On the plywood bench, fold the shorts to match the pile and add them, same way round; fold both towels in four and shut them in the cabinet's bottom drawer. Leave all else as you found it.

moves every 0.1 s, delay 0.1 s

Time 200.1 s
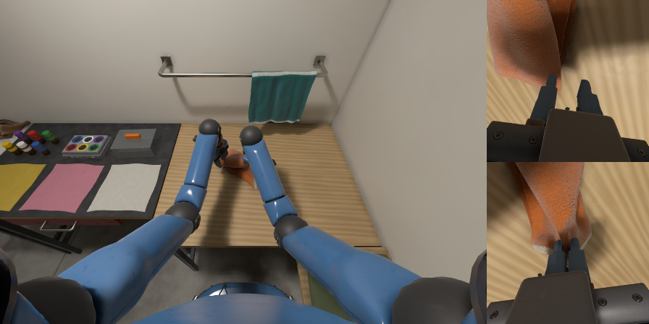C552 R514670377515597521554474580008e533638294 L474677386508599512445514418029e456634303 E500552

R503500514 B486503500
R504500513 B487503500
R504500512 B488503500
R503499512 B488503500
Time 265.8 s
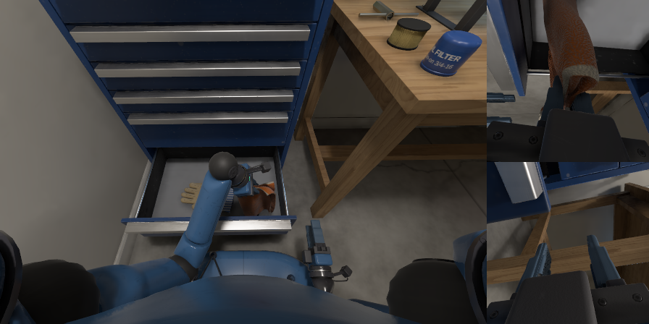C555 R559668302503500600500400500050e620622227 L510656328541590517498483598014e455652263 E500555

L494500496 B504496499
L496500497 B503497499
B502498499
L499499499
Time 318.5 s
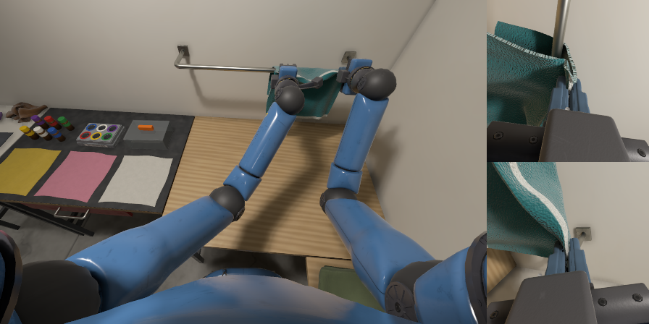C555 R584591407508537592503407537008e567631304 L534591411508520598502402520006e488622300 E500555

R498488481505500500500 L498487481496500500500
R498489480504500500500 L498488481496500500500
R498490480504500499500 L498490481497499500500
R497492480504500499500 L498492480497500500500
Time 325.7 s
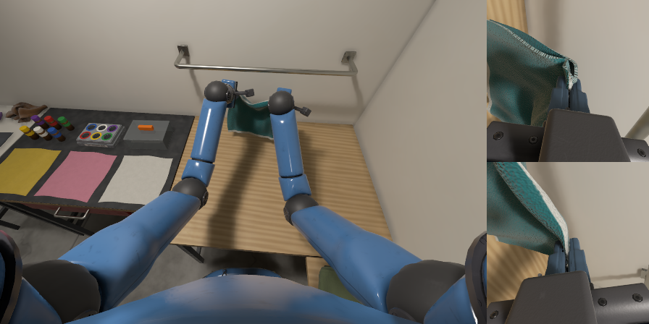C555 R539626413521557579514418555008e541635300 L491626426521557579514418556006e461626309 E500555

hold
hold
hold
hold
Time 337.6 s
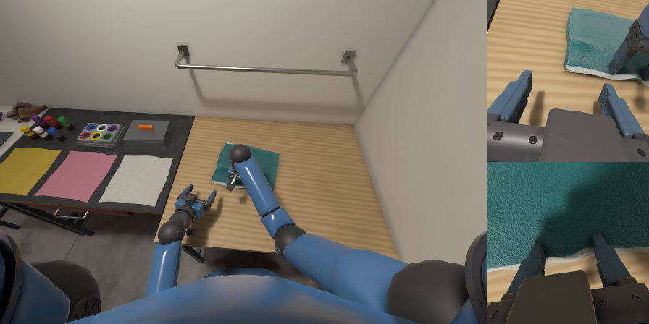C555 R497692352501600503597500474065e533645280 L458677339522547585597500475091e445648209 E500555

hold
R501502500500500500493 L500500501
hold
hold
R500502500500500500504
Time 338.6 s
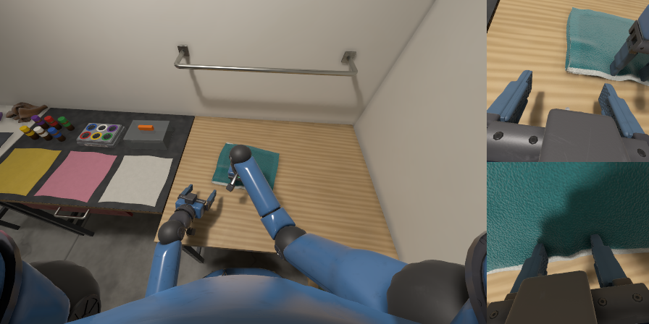C555 R497692352501600504597500474059e534645280 L458677339522547585597500475091e445648209 E500555

hold
R501501500499500500494
hold
hold
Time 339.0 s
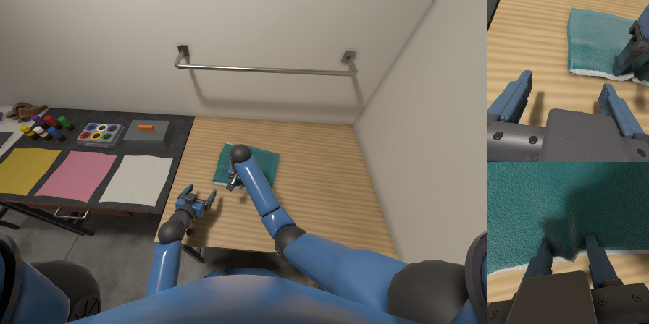C555 R497692352501600503597500474047e534645280 L458677339522547585597500475091e445648209 E500555

R500501500500500500493
hold
hold
hold
R501502500500499499494
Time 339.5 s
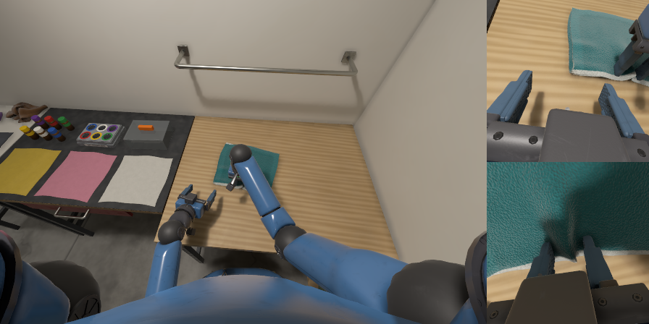C555 R497692352501600503597500474040e533645280 L458677339522547585597500475091e445648209 E500555

hold
R500502499500500500500
R500502499500500500493
hold
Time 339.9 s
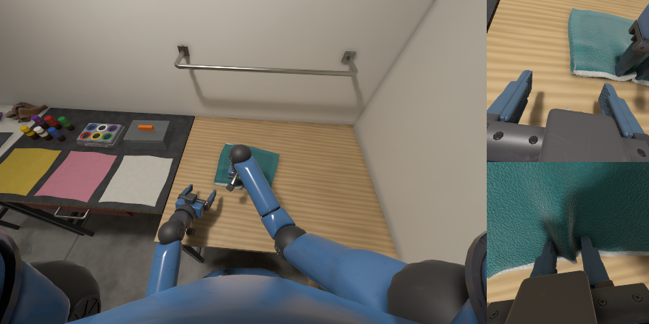C555 R497692352501600504597500475029e534645280 L458677339522547585597500475091e445648209 E500555

R501502500500500500494
hold
hold
R500502500499500500492
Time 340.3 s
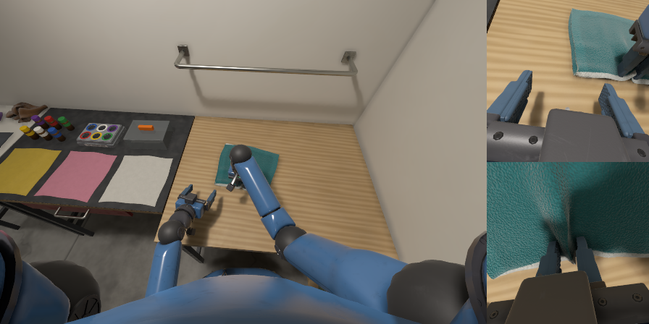C555 R497692352501600504597500475024e534645280 L458677339522547585597500475091e445648209 E500555

hold
R501502499500500500491
R501502499500500500491
R501503499500500499494
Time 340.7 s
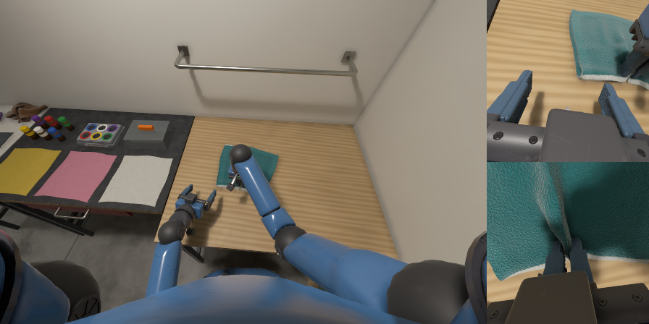C555 R497692352500600504597501474012e534645280 L458677339522547585597500475091e445648209 E500555

R501503499500500499494
R500502499499500500495
R500502499499500500495
hold
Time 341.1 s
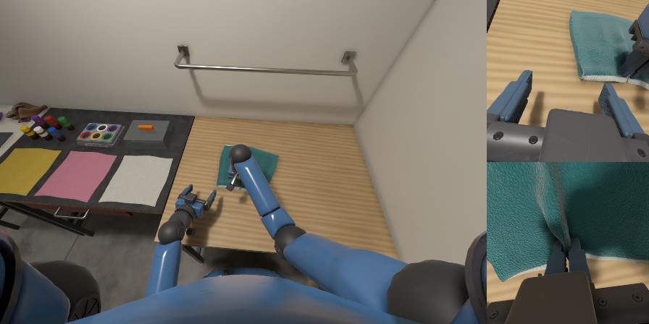C555 R497692352501600504597500474009e533645280 L458677339522547585597500475091e445648209 E500555

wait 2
R501500499500500500500
R501496499
R501491500501500500500 L501500500
R500487501503500500500 L502499500
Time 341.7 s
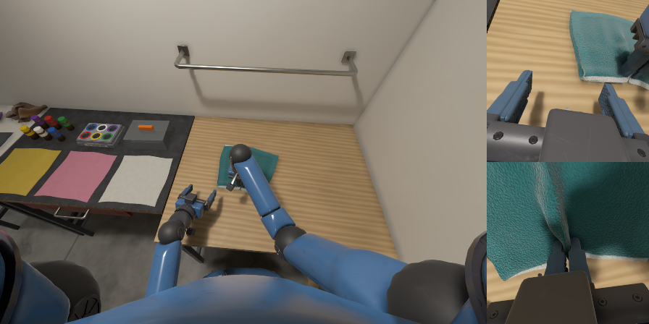C555 R497691352501600504597500474009e534645280 L458677339522547585597500475091e445648209 E500555

R500484501503500499500 L503499499
R500483501503500499500 L503500499
R500484502503500499500 L504500500
R500486502502500499500 L506500500
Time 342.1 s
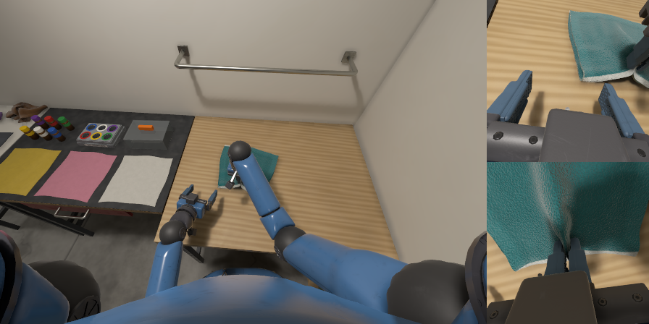C555 R497684352503600509597500474009e533645280 L460677339522547585597500475091e444648209 E500555

R501486502502500500500 L508500500
R501487502502500500500 L510500500
R501488502502500500500 L512500501
R501489503503500500500 L515500501
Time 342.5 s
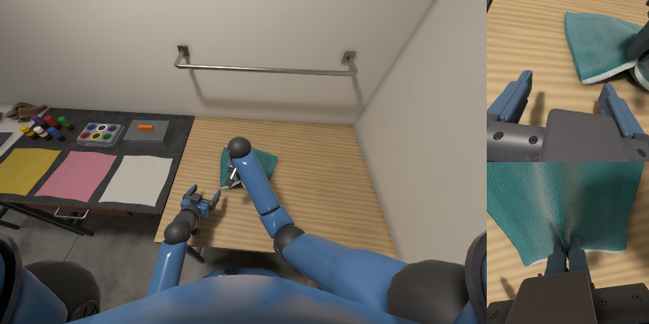C555 R498678353503599512597500474009e533645280 L463677339522547585597500475091e441648209 E500555

R501489503503500499500 L518500502
R500490503502500499500 L519500502
R501490504502500500500 L520500502
R501491504502500500500 L520501503
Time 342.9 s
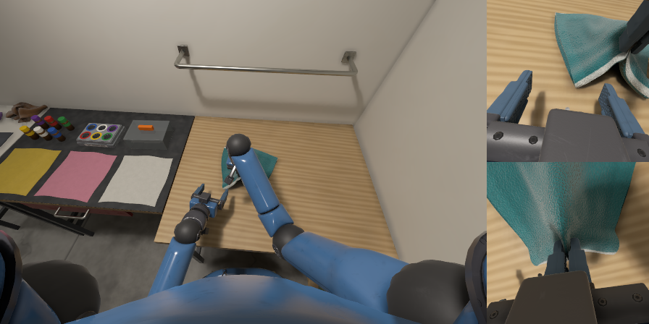C555 R498673355504599515597500474009e532644281 L471677340522547585597500475091e436649212 E500555

R501491503502500500500 L519501502
R501491503502500500500 L518500502
R501491504502500499500 L517500502
R501492504502500499500 L517500502
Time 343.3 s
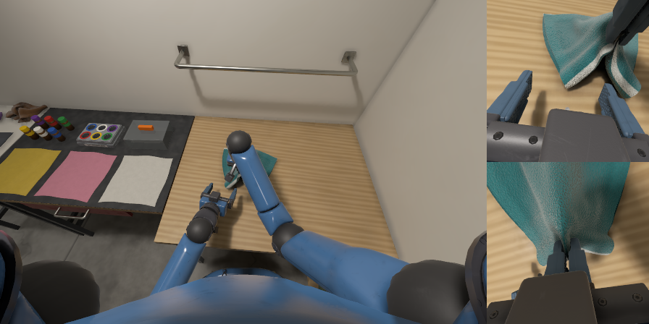C555 R498670356505598518597500475009e531644282 L480677341522547585597500475091e433650217 E500555

R501492503502500500500 L516500502
R501493503502500500500 L516501501
R501493504 L517501501
R501493504501500500500 L517500502
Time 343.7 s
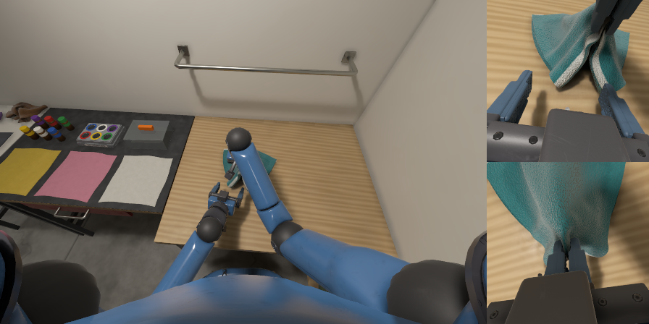C555 R499666358506598521597500475009e531643283 L487678342522547585597500475091e432651223 E500555

R501494504502500500500 L515500502
R501495503 L513500501
R501496502501500500500 L510500501
R500497502 L507500501
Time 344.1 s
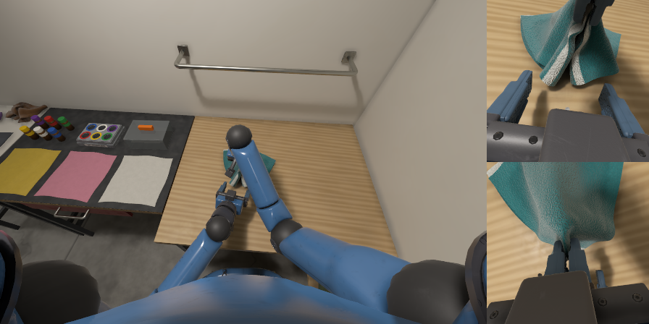C555 R499664359506597523597500475009e530643284 L493678342522547585597500475091e433653227 E500555

R500498501
hold
hold
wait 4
B494502500
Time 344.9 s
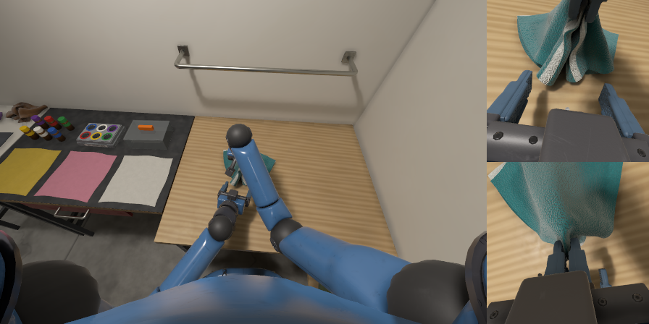C555 R499663360506597523597500475009e530642284 L495678343522547585597500475091e433653229 E500555

B480505500
R499498498501500500500 B465509500
B454512500
B449513500
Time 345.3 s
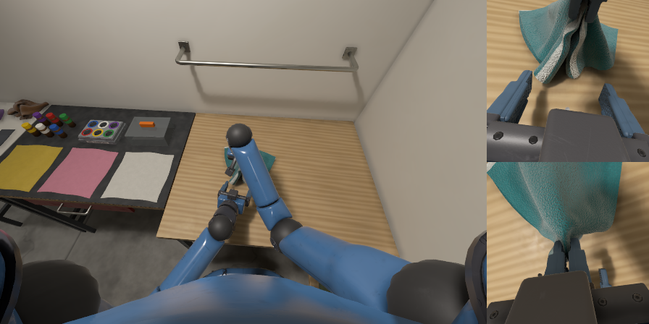C556 R499664359506597522597500475009e530642281 L494679341522548585597500475091e433653226 E500555

B451512500
B460510500
L502502504 B474507500
B490503500
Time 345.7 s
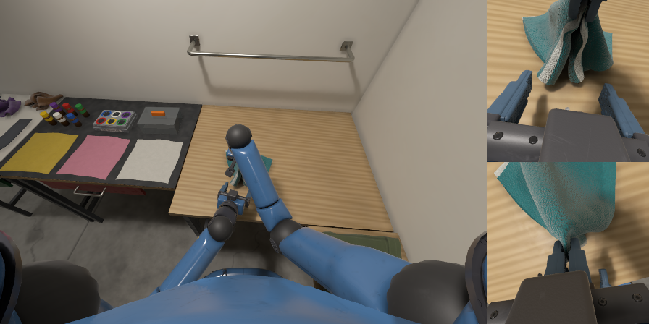C555 R499663361506597524597500475009e531643286 L495677344522546586597500475091e434653231 E500555

hold
hold
hold
hold
